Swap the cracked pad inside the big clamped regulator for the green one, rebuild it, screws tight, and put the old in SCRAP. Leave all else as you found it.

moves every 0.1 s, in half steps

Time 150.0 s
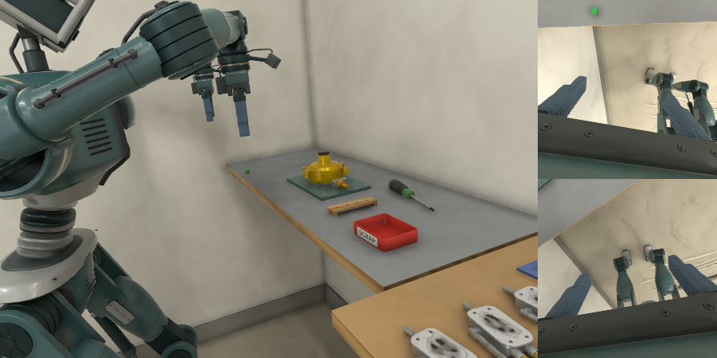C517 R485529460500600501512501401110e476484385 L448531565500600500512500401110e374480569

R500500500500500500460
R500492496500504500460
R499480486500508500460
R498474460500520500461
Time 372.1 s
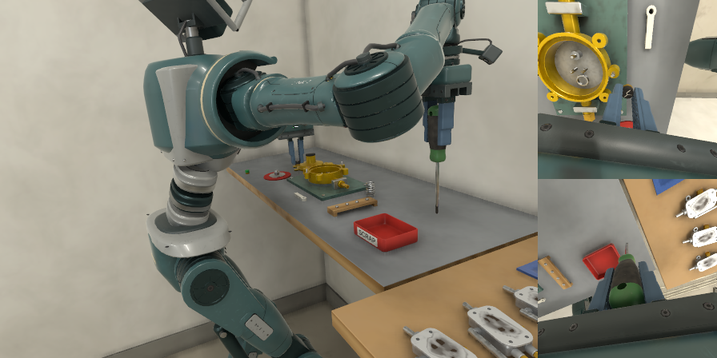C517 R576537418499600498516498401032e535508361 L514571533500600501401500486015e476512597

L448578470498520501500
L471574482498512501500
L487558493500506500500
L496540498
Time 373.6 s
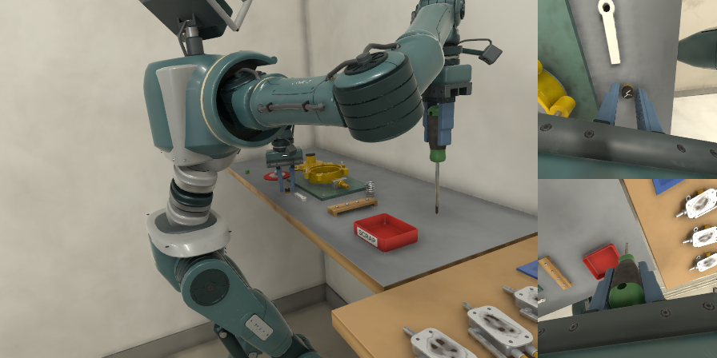C517 R576537418499600498516498401032e535508361 L507589529500600500400500496024e476523596

hold
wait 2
L500494500
L500482503
L496468518500496500503
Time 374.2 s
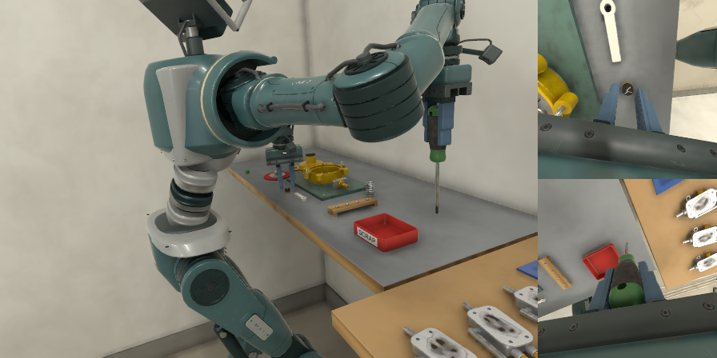C517 R576537418499600498516498401032e535508361 L507587530500600500400500496024e476522596

L487458548500490500500
L474454579500486500500
L459462603500486500500
L451470615500486500500
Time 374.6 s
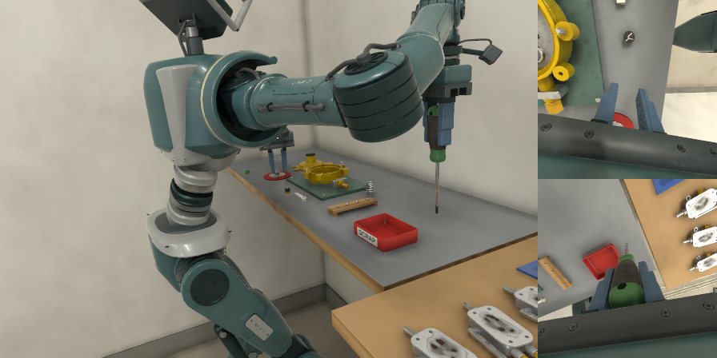C517 R576537418499600498516498401032e535508361 L500578548500600500401500486027e457516604

L444478620500486500500
L443484619500486500500
L439488620503486500500
L436494616503486500500
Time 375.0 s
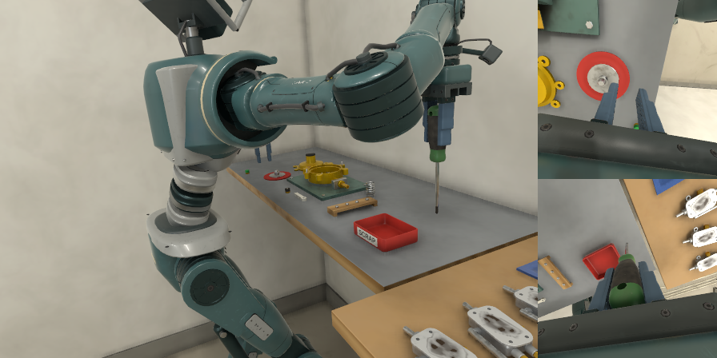C517 R576537418499600498516498401032e535508361 L487574573500600500403500476027e422512604

L432500614501484502500
L433508609501484502500
L439516591503486500500
L451522567503488500500
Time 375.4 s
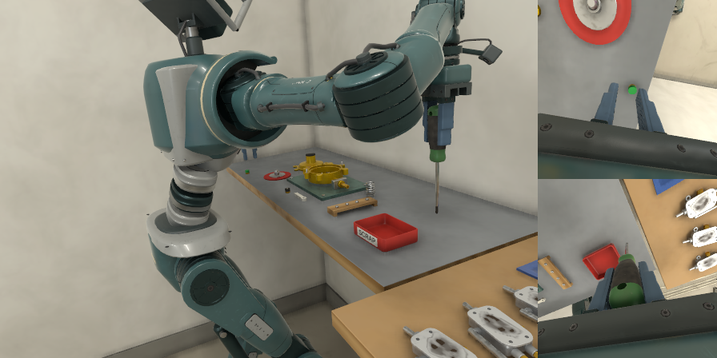C517 R576537418499600498516498401032e535508361 L473576594500600500406500465027e400510595

Re498500501 L470524539501492502500e475504484
L485520520
L496510508500498500500
hold
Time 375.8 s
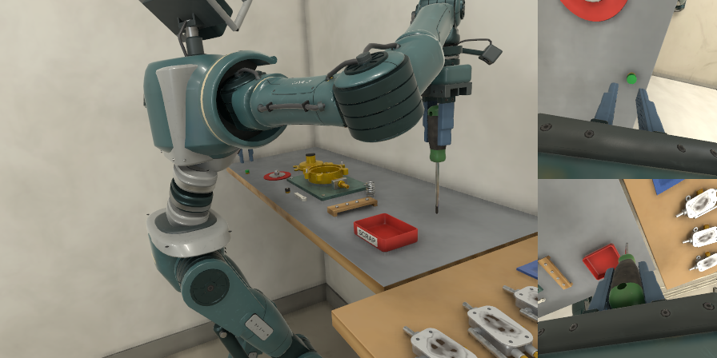C517 R576537418499600498516498401032e535508361 L470580598500600500407500462027e397510593

hold
L498514494
L496526488
L496532488
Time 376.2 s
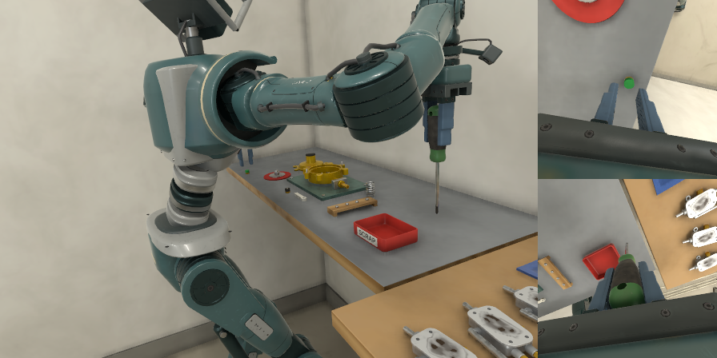C517 R576537418499600498516498401032e535508361 L470583597500600500407500462027e397510593

L497530492
L499526498
L500522500
L500512500
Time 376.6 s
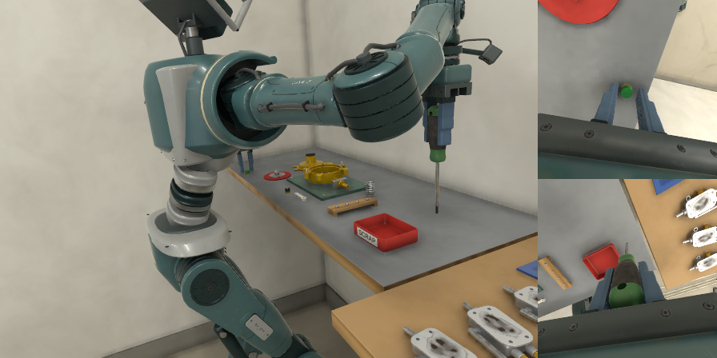C517 R576537418499600498516498401032e535508361 L469589596500600500408500462027e398510594

L500504500
hold
hold
L500500500500500500485
hold
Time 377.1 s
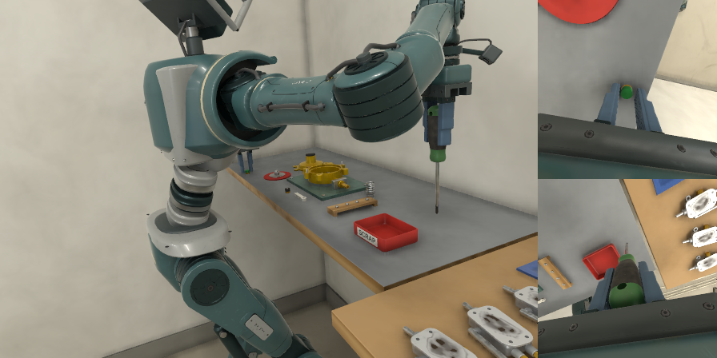C517 R576537418499600498516498401032e535508361 L469589596500600500408500462018e398510594

hold
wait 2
L500498500500500500497
hold
L500500500
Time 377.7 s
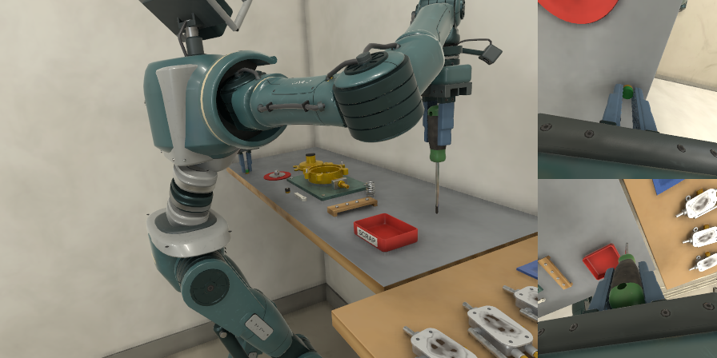C517 R576537418499600498516498401032e535508361 L469589596500600500408500462014e398510594

L500498500
L505488496
L513474490
L536462472
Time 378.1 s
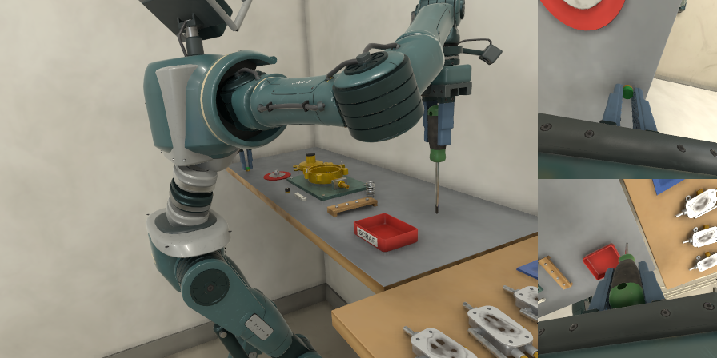C517 R576537418499600498516498401032e535508361 L471585595500600500408500462014e399510594

L561454452
L580454437
L591460431
L593466427
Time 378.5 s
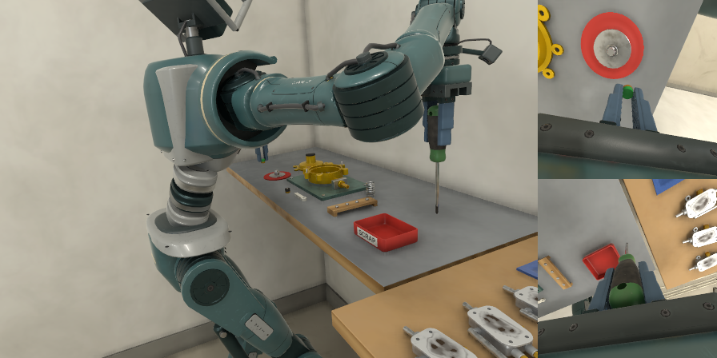C517 R576537418499600498516498401032e535508361 L487577583500600500407500462014e415511602

Re500500500 L594470426e628494529
L596472424e634488519
L596476424e636490505
L596482422e636496492
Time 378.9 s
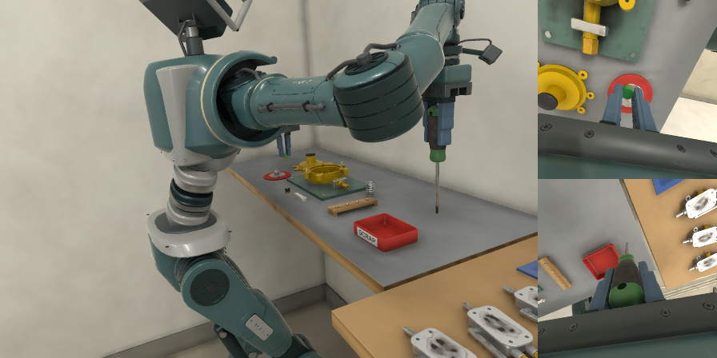C517 R576537418499600498516498401032e535508361 L510570565499600501408500462014e444510606

L596486422e629494480
L594492426499502498500
L591498428
L574510442
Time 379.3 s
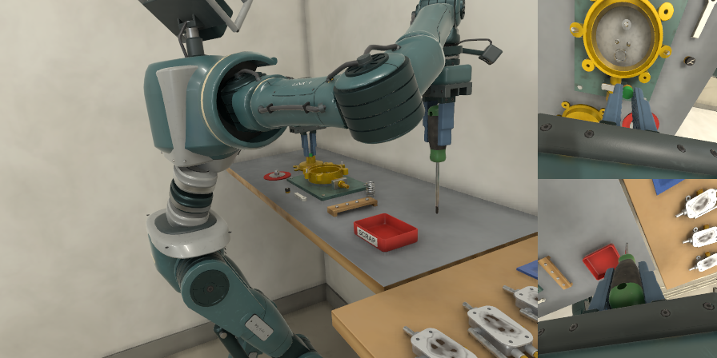C517 R576537418499600498516498401032e535508362 L530569549500600501407500463014e472510599

L553524458
L527544479
L509556493
L500548500
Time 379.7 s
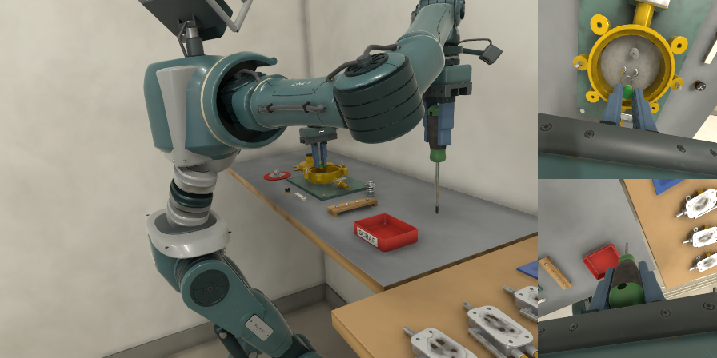C517 R576537418499600498516498401032e535508361 L536578545500600500407500463014e481514595

L498532501
L498516501
hold
L500500500
hold
L500502500
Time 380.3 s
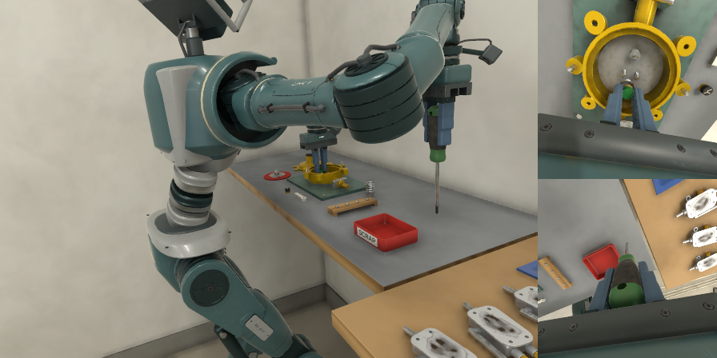C517 R576537418499600498516498401032e535508361 L535581545500600500407500463014e480516595

L500508500e503498498
L500512500e502498499
L501510502
hold
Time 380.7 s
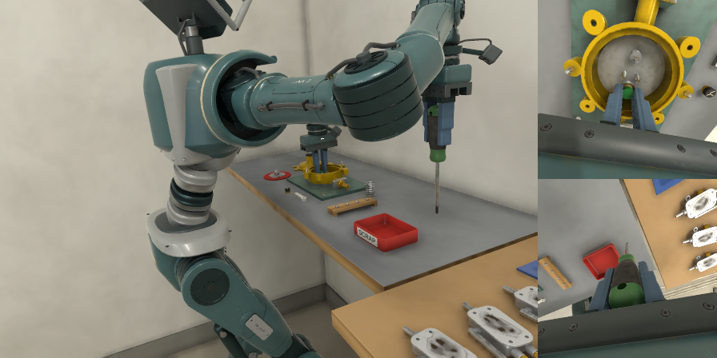C517 R576537418499600498516498401032e535508361 L536583545500600500407500463014e481516594

L500502500
hold
hold
L500504500
L500508500
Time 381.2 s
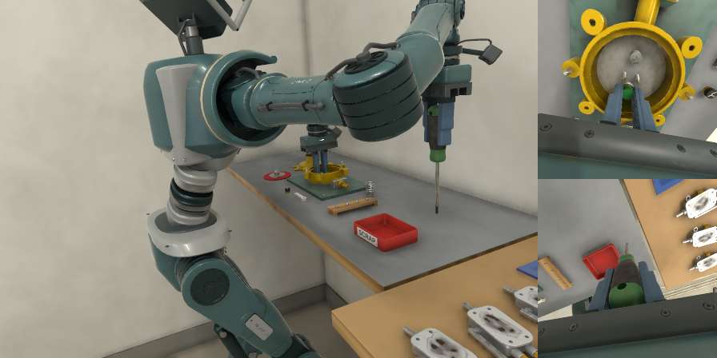C517 R576537418499600498516498401032e535508361 L536584545500600500407500463014e481517594

hold
hold
L500502500498500501509
hold
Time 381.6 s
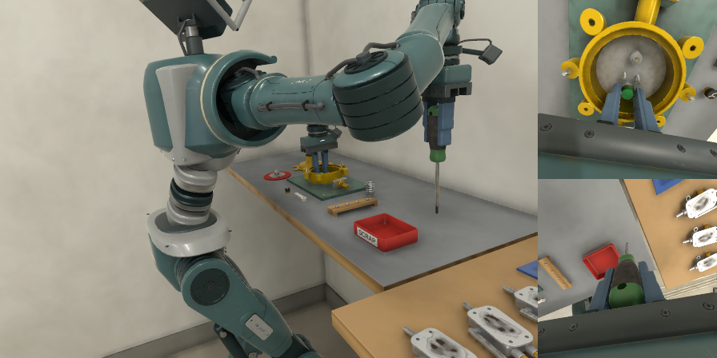C517 R576537418499600498516498401032e535508361 L536584545500600500407500463023e481517594

hold
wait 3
L500498500
L500484500
L500468500
